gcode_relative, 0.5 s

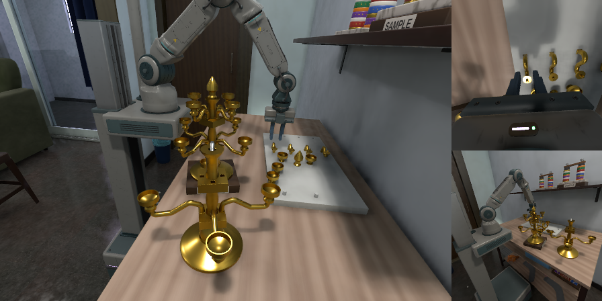R 559 -34 90, 0 6 -100, 100 0 0, 25. Base. Camera 439 -885 439, -9 89 -45, 99 12 3

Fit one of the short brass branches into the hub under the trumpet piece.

G91 G1 X-2.1 Y1.4 Z-38.5 A0.2 B0.4 C0.5 S25.2
